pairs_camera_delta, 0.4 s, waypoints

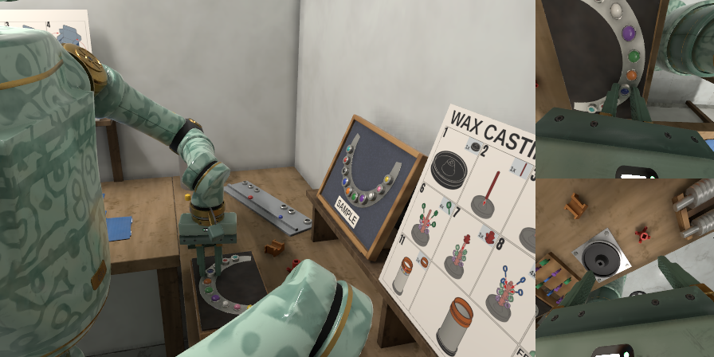R 32 299 401, -1 92 39, -6 39 -92, 110. L -119 188 891, -2 92 38, -100 1 -7, 21. Base. Camera 1394, 1 -92 -39

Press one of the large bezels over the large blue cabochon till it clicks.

R: position x=+0 y=+0 z=+0 | L: position x=+0 y=+7 z=+3 rotation rx=+0.1 ry=+0.0 rz=-0.1 grip=-21 | base forward=+0 left=+0 turn_left=+0.0
